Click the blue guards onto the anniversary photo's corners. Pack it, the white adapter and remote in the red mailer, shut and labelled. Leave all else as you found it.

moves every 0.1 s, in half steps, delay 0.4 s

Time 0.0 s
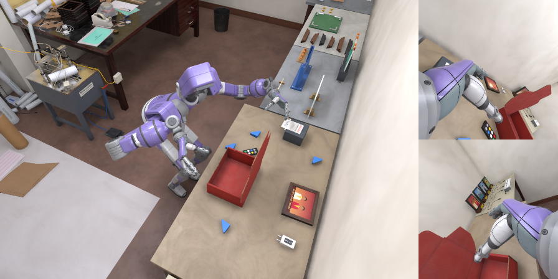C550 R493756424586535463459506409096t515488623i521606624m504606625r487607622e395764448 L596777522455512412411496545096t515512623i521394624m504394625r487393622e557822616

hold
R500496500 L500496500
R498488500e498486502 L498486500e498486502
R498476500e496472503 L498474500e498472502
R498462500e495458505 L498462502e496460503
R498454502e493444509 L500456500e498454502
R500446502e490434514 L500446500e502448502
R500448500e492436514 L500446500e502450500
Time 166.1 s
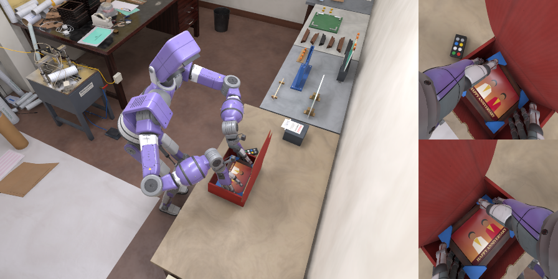C550 R533798435547566559501566425041t569587587i534639601m506648608r478641602e442768400 L539798447485566427441434452042t568412586i533360600m506350606r478358601e532748544

R500424500t496503499i499494505m500497502r501494505 L500424500i501495495e504458497
R500444500t496503499i499492506m500494505r501490508 L498446498
R500472500t502498501i501504496m500499500r500503497 L500472498
Ri501507494m500502498
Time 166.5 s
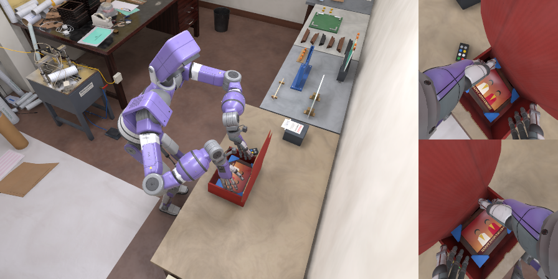C550 R533782434547566558501566425040t568588586i533636604m506650607r478639604e447763398 L539782447486566427441435452033t565409586i532366606m506356611r479363606e533738544

L500500500
hold
R500500500t501500500
hold
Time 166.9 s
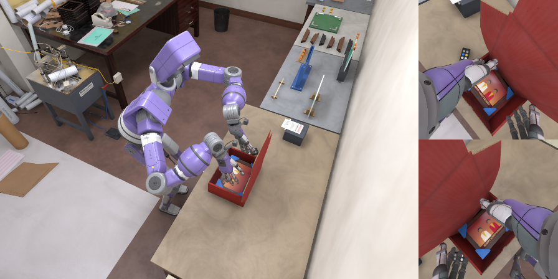C550 R533775434547566559501566425038t567589586i533637604m506647608r478638604e450761398 L539775447485567427441435452041t568412587i533361602m506351607r478360602e533734543

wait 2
R502518500500502500500m500499501r500499501 L504512499500504500500i500501502m500498497r500502502
R502536500500504500500i500502498r500498502 L508524497500508500500m500501500
R502552502500506500500t498501500i500500499m500497503r500496504 L510536496500508500500m500500499r500501501
R502556502500506500500t498502499i500498502m500494505r501494505e480512503 L508538499500508500500
R502556502500506500500t497502499i499496504m500492507r501493506 L504538501m500498497
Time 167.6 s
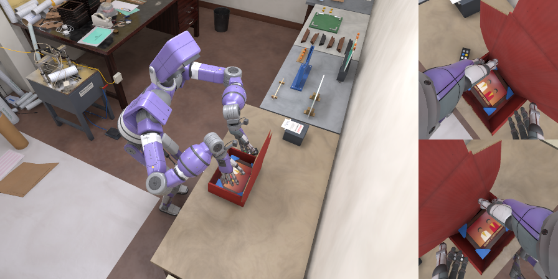C550 R533776434547566558501566425041t569588587i533639602m506648607r478640603e450762398 L539775447485566427441435453041t569412587i533361602m506351607r478360603e533735544

R502554502500506500500t501499500i500498501m500502498r500503498 L502534502i500500499
R500552502500504500500 L500536500m500498497
R500544500i500501499 L500532500
R500540500 L500530500i501493492m500498497
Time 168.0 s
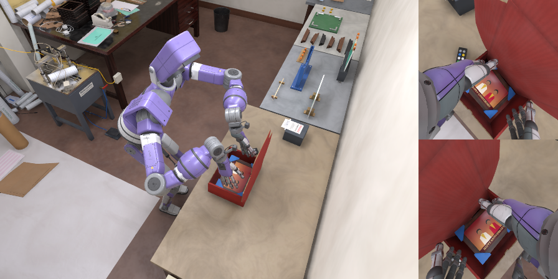C550 R534785435549566557498566425037t567589586i533638602m506644612r479635607e446764399 L540782446481566428439434456039t569412587i533362603m506354610r478361604e533739544

R500540500 L500526500i501493492m500493493
R500534500 L500520498t499499500i500496496m500495495r500503502
R500528500 L497516496t498498499i499503502m500501500r501507506
R503518506 L494510491t496497499i499508507m500510508r502514510
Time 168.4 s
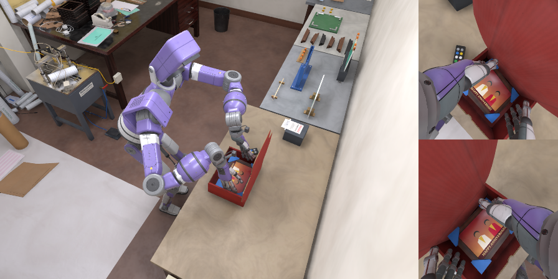C550 R534795435550566556497566425039t568588586i533637603m506647609r478639604e444768400 L540789446481566428439434456037t569412587i533365606m506355612r478361604e532743544

R504512511 L492506487t497498499i499509507m500512510r502516511
R509504515r500499500 L491504483t502502501i501498498m500497497r499495496
R512502520m500497503 L488502480m500494495r499492494
R512500524m500495505r500495504 L486504478m500495495r499493493
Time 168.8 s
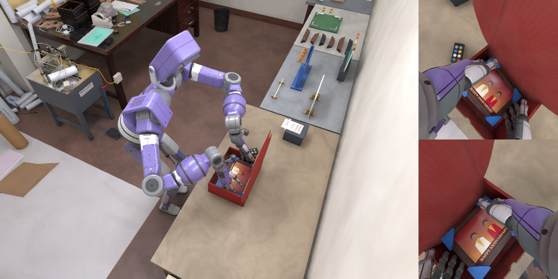C550 R534802435550566556497566425039t568588586i533637603m506647608r478639604e443770401 L540793446481566428439435456037t567411586i533363604m506354610r479365607e532745544

R512498524m500494507r500494505 L489504482e498498488
Rm500492508r500493507
Rm501489511r501491509 Lm500506506r500504504
R506498513m501487513r501489511 Lm500507507r500505505
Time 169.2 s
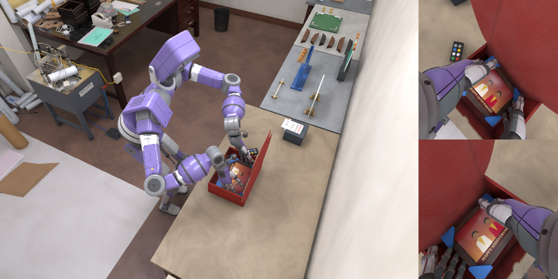C550 R535803437550568554495564424042t568588586i533637603m505652603r478643599e445772402 L539793443482568429438436455041t568412587i533363603m506348604r478357599e531745540

Rm501487513r502489511 L492502489m500508508r500506505
Rm501486513r502488511 Lm500509509r500507506
Rm502485514r502487512 Lm500510510r500508506
Rm502484514r502487512 Lm500511511r500509506
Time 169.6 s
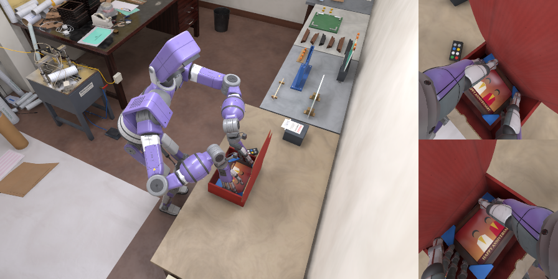C550 R536803438550568554495564423042t568588586i533637603m505653603r477643599e447772403 L539793443483569430438437454042t568412587i533363603m506347603r478356598e531744539

Rm502484514r502487512 Lm500512512
Rm502484513 Lm500514514r500510508
R507496515m502484513r503487511 Lm500516515r500511510
R507490515m502484513 L490498488m500518515r500512512
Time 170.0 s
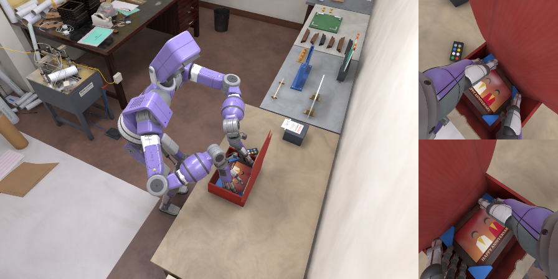C550 R536803438550569553495564423041t568588586i533637603m505650606r477641602e447772403 L539794443483569430438437453042t568412587i533363603m505347602r478356597e531744539

R507484515 L490494488m500519516r500513513
R509478515m502484513 L488492488m501519516r500513514
R509476515 L485492486m501520516r501514514
R507476515m503483513 L485492486m501520516r501515514
R507476517r503487510 L487492484m502521517r502516514
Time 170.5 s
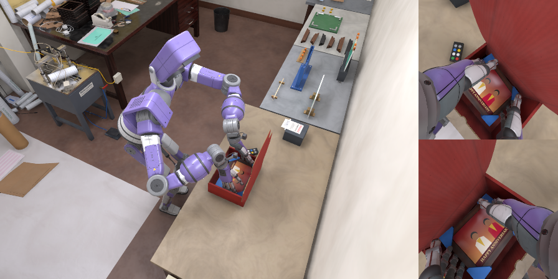C550 R536802437549569553494564423040t568588586i533637603m505649607r478639603e447772402 L540793444484570430438438453041t568412587i533363603m505349604r477357598e531743540

R507474517 L485490484m502521517r502516514
R507470519e510490498 L485490484m502521516r502516513
R507466519m503482513 L483488485m502522516r502517513
R507464519m503482514r504487511 L483486485r502517513
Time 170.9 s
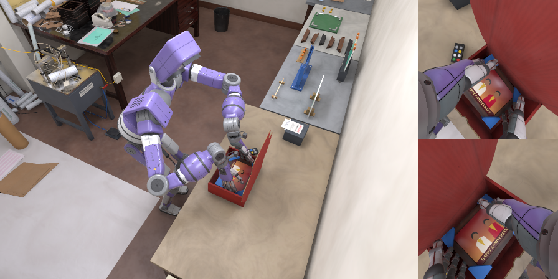C550 R536798437550569553494563423040t568588586i533637603m505648608r478639603e448771402 L540792444484570430438438452040t568412587i533363603m505350606r477358601e531742540

R507460519m503481514r504486511 L483480483m502521515r503516513
R505454519 L481470483
R499442520m502480515r503485512 L475452484m502520515
R494436521509494494500m502480515r502485512 L469440485489502506500
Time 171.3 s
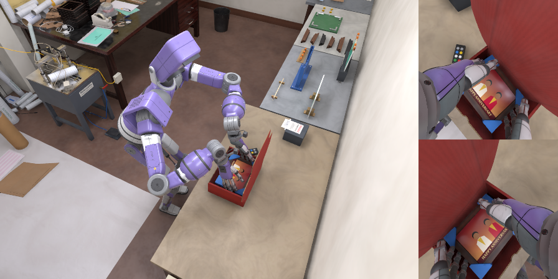C550 R535793437550569552494563423040t568588586i533637603m505649607r478640602e449768401 L540790445484570431438438452039t568412587i533363603m505352608r477361603e531741540

R488440524509490494500m502480515r502484512 L463440486489498506500r503516512
R489454528509490494500m501479516r502484513 L463452488490498504500
R496472525509492494500 L471472487m503521515e500488500
Rm501478516
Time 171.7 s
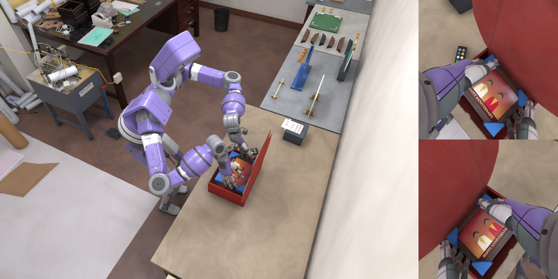C550 R534782437549569552494563422040t568588586i533637603m506649607r479640602e452765400 L538782445484570430438438452039t568412587i533363603m505352608r478361604e532738540

Rr502483513 L485496482489504506500
Rm502477517r502483513
hold
Rm502477517r503483513 Lr503517512
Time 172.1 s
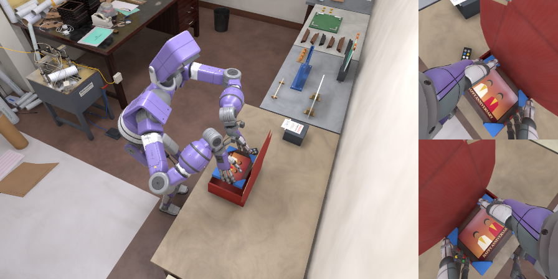C550 R531776438548570553496563422040t568588586i533637603m506649607r478640603e453762399 L535776446486570430439438450039t568412587i533363603m506352608r478361604e532734540

hold
Rm502476517r503482513 Lm502522515
hold
Rr502482513 Lr502517513 B500499500
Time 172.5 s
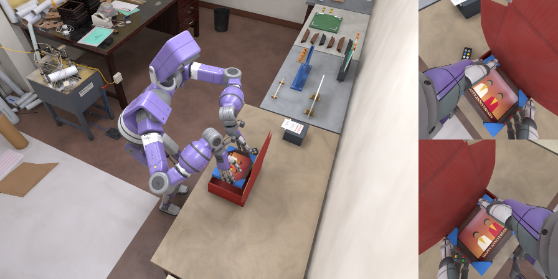C550 R531776438548570553496563422040t568588586i533637603m506649607r478640603e453762399 L535776446486570430439438450039t568412587i533363603m506352608r478361603e532734541

B500497498
Rm502476517 B499492496
B498487493
Rr503483513 Lm502522516 B498482491
B497477488
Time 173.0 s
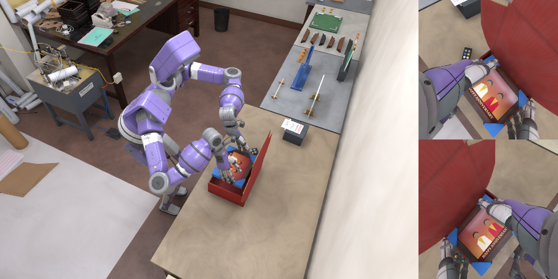C550 R531776438548570553496562422040t568588586i533637603m506648608r478639604e452762399 L535776446486570430439438450039t568412587i533363603m506353608r478361603e532734540

B497472486
Rm502476516 B496469484
Lm501522516 B496467482
Lr502518514 B495464481
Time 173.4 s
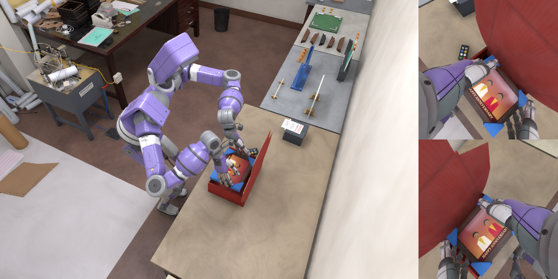C550 R526776429549570552494562422039t568588586i533637603m506648608r478639604e447762392 L531776437484570431438438451039t568412587i533363603m506352608r478361603e530734531

Rm502476516 B495462480
Lm502523516 B495462480
Lr503519514 B495461480
B495461480
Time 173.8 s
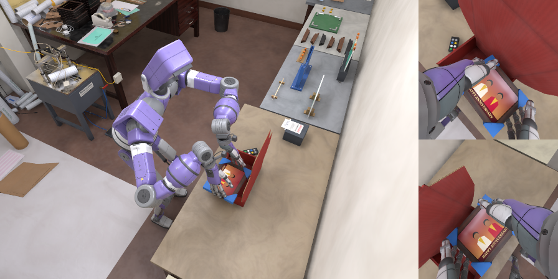C550 R518776414551570550490562422039t568588586i533637603m506647609r478638604e435762378 L523776422481570431436438454040t568412587i533363603m505352608r478361603e525734513

Lm502523516 B495463480
Rr502484512 Lr504518514 B495465481
B496468483
Rm502477516 L483496485m503523516 B497470485
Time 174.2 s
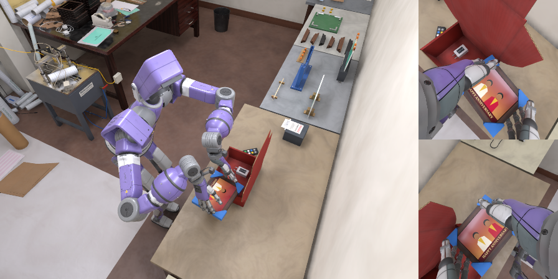C550 R504776391554570546485562423039t568588586i533637603m506647609r478638604e421762364 L510776399477570433433438458039t568412587i533363603m505353608r478361604e519734493

B497474486
Lr503519513 B497478489
Rr503484512 B498484492
Rr503484512 B499489494
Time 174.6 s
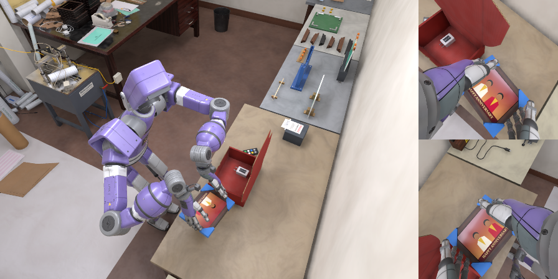C550 R492776375557570543481562424039t568588586i533637603m506647609r478638604e408762351 L498776383474570434431438462039t568412587i533363603m506353609r478361604e512734476

B499494496
hold
Rm502476516
Lm501522515
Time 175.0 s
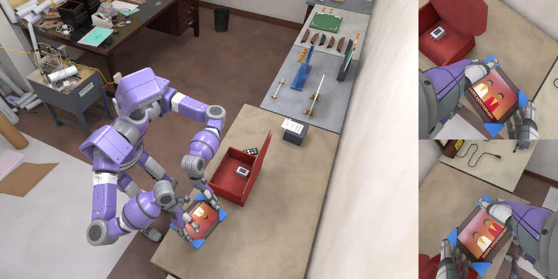C550 R486776367558570542480562424039t568588586i533637603m506648608r478639604e401762345 L492776374472570435430438463039t568412587i533363603m506353609r479362604e508734467

hold
hold
hold
R514498520
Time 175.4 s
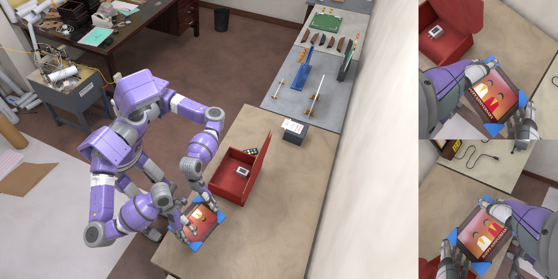C550 R485776366558570542479562425039t568588586i533637603m506647608r478639604e400762345 L491776373472570435430438464039t568412587i533363603m506353609r479362604e508734466

Lr503518513
hold
Rm502476517 Lr502517513
R514502520 L481500483
R514520520 L481518483
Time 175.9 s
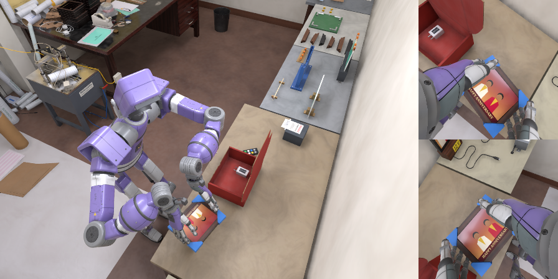C550 R485776366558570542479562425039t568588586i533637603m506647608r478639604e400762345 L491776373472570435430438464039t568412587i533363603m506353609r478362604e508734466

R514540520m502475517r503485512 L479540483
R513558518 L479556485m502522515r503518513
R513566518i501503497m502480514r502489509 L479562483i500497497m502517513r503514511
R512572520m502481514r502489508 L481570483m502516512r503512510
R512568520m502482514r502490508 L481566483m503515511r503511509e494544501
R511556518i500501499m502481514r502490508 L481556485i500499499m503515511r502511509e494536503
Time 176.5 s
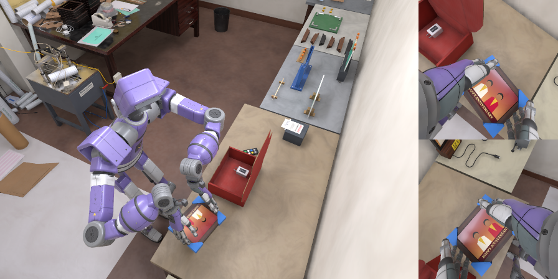C550 R485781366558570542479562425040t568588586i533637603m506648608r478639604e398765346 L491782373472570435430438464039t568412587i533363603m505353609r478361604e508738466

R511546518m502482514 L482544487m502515512e496530501
R511534518r501491508 L484532487m502514512r502511509
R511526518m502482514 L484522487
R511516516m502483514 L484514487m502515512
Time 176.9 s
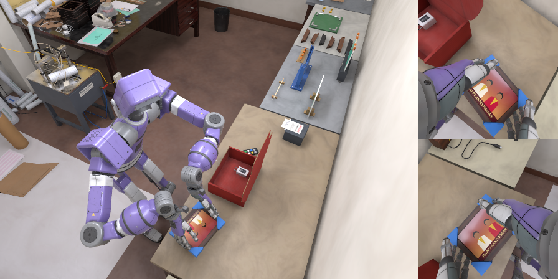C550 R485795366558570542480563425042t568588586i534640600m506649607r478640602e393769348 L491795373471570435430438464041t568412587i534360600m506351607r478360603e507745467

R509514515m502483513r501492508 L484514489m502515512
R506508511 L488508492r502511510
R501504504m502483514r501491508 L495502497m502514512
R498502500m502484513r501492507 L498500502r501510509
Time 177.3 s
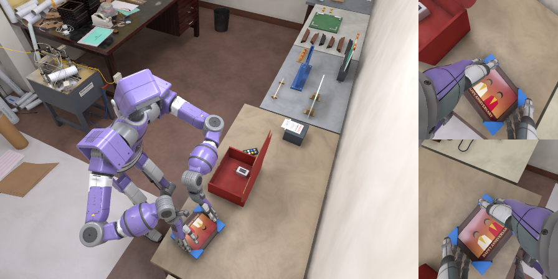C550 R485802367558569543480563425042t568588586i534641600m506650606r478641602e391771349 L491802373471570434430437465042t568412587i534360600m506350606r478358601e507749467

R498502498 L501500504m502512510
R498500498m501488509r500496503 L501500504m501509508r501506505
R497500496m500491507r499498501 L503500504m501507506r500504503
Rm500494505r499501499 Lm500504504r499501501
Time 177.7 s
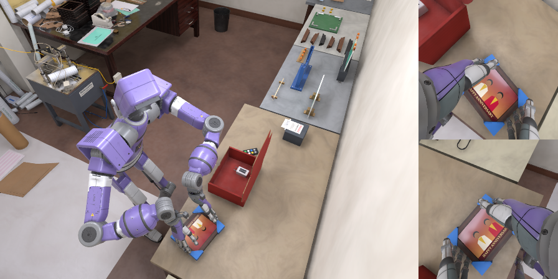C550 R484804365558569543481564425040t568588586i534641600m507646609r479638605e389770349 L491804374470569434431437465040t568412587i534360600m506353609r479362605e507750468

Rm499496503r499503498 Lm500502502r499499499
Rm499498502r499506495 L498502498m499500500r499498498
Rm499499501r499505495 Lm500500499r499497497
Rm499500500 Lm499499498r499496496
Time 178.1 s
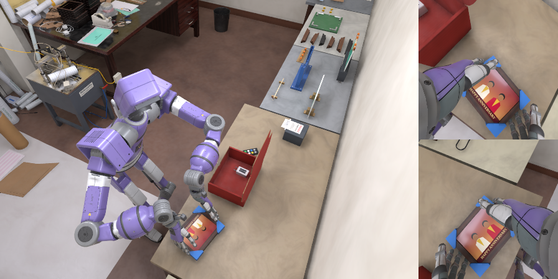C550 R483804364559568544482565426039t568588586i534641600m507643612r479635607e387769348 L492803375469568433431436467039t568412587i534360600m507357612r479365607e508750471

Rm499501499 Lm499498498r500495496
R500500500m499502498r500501499 Lm499497497r500496497
Rm499503498 Lm499496497
R500498500i500499501m499498502r501498502 L500496500i500502502m500499499r500501500
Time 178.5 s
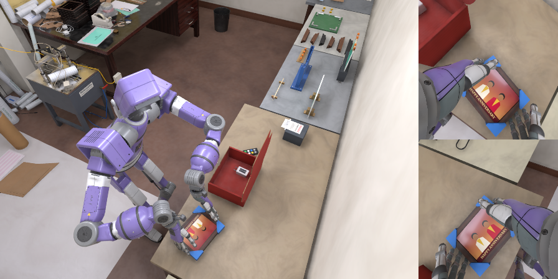C550 R483804365559567545483565426040t568588586i534641600m506645611r478641601e387769348 L492804375469567433431435467040t568412587i534360600m507355610r478362604e508751471

R500484500i500501499r500499501 L500484500
R500468500t499501500i500499501m500495504r500497503 L500468500m500501500
R500450500t501500500i500498502m501503497r500499501 L500450500r500499498e506468499
R500442500m501505495 L500440500m500502502r499494493e506462499
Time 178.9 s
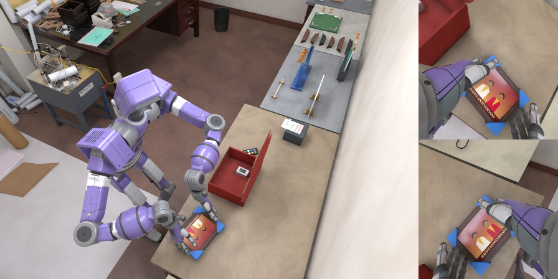C550 R484804365559566546483566427041t568588586i534641600m506648608r477642600e387769348 L492804375468566432432435468042t568412587i534360600m506350606r478358601e508751471

R500444500m500504496 L502444500m500499500r500498497e504466499
R500458500 L500458500
R500476500 L500476500m500499499
R500490500 L500490500
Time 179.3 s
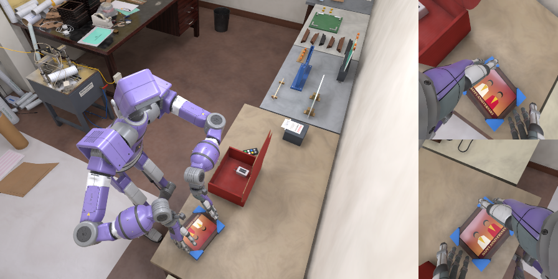C550 R484796365560566546483566427040t569588586i534639601m506646610r478640603e388767347 L492796375468566432432435468040t568412587i534361602m506352607r478362605e509745471

hold
hold
hold
hold
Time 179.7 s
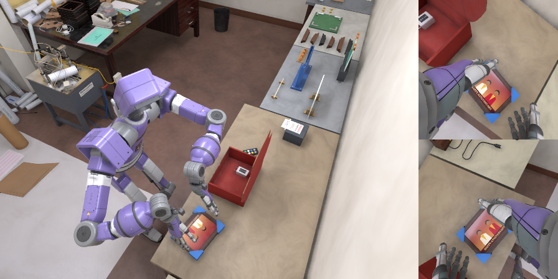C550 R483789365559566546483566427041t569588586i534639602m505649607r478640603e390765346 L492789375468566432432435468041t568412587i534361602m506351607r479363606e510742471

hold
R500500502
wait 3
Lt502503501i499501501
Lt506522514i497508508m500506505r500505503
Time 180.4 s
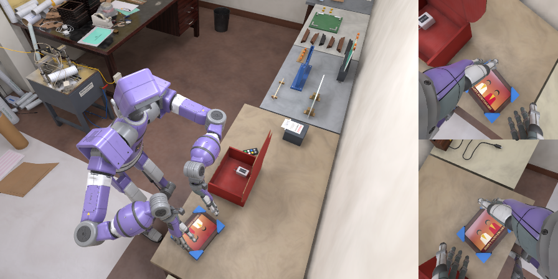C550 R483789365559566546483566427041t569588586i534639602m505649607r478640603e390765346 L492788375468566432432434468041t568412587i534361602m506351607r479363606e510742471

Lt494555532i493519516m500520513r504546516
Lt462581535i492528519m501529516r509586495
Lt448575522i494520513m501534512r511584457
Lt457547505i497515507r508546448
Lt478523497
Lt490509497r500502491
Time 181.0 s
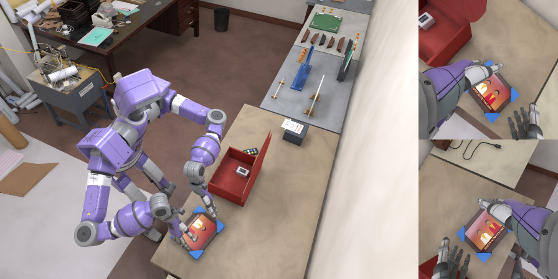C550 R483789365559566546483566427041t569588586i534639602m505649607r478640603e390765346 L492788375468566432432434468073t563464618i527379617m506370620r483414622e510742471

Lt494503499r500500494
Le498514500
Li500497499e494540499
Le487560498
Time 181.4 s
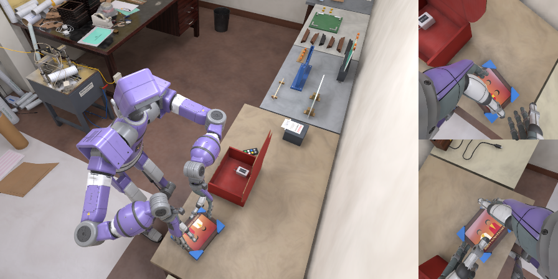C550 R483789365559566546483566427041t569588586i534639602m505649607r478640603e390765346 L492788375468566432432434468096t520510624i524396625m507393625r491460571e510742471

Le483568495
Le479566494
R500500500 Le477558494
hold
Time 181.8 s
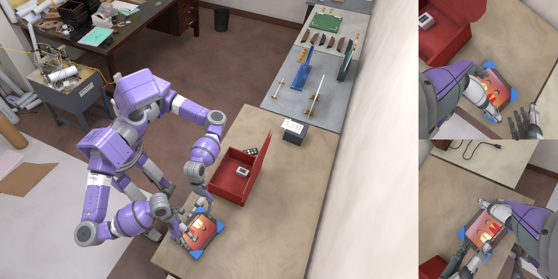C550 R483789365559566546483566427041t569588586i534639602m505649607r478640603e390765346 L492789375468566433432434468096t515512623i524395625m507393625r490460566e508749471

hold
hold
hold
B499500501
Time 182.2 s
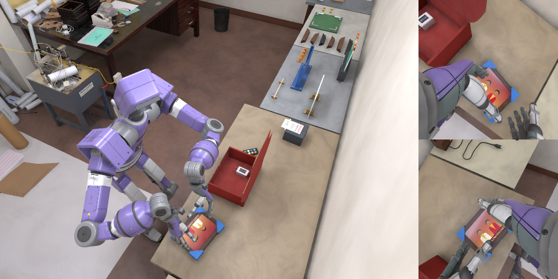C550 R483788365560566546483566427041t569588586i534639602m505649607r478640603e390765346 L492788375468566432432434468096t515512623i524394624m507393625r490460566e504760470

B494496510
B484487526
B472478545
B464472556
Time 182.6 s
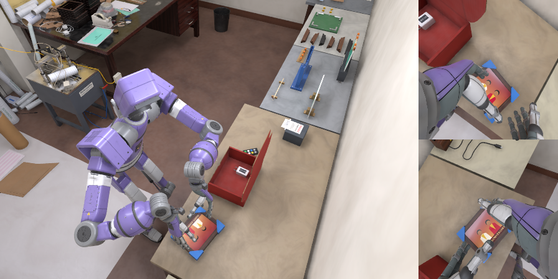C550 R484789365559566546483566427041t569588586i534639602m505649607r478640603e390765346 L492789375468566432432434468096t515512623i524394624m507393625r490460566e504760470

B463471558
B469476549
B480484533
hold
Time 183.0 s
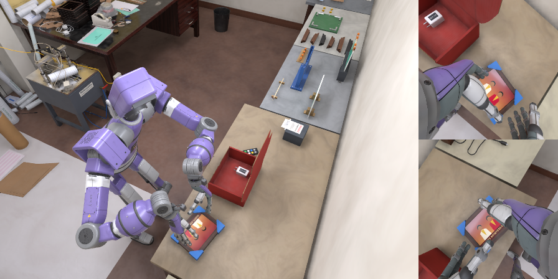C550 R481789373553566553493566425041t569588586i534639602m505649607r478640603e392765343 L488788384477566429436435459096t515512623i524394624m507393625r490460566e492760478

hold
hold
hold
hold
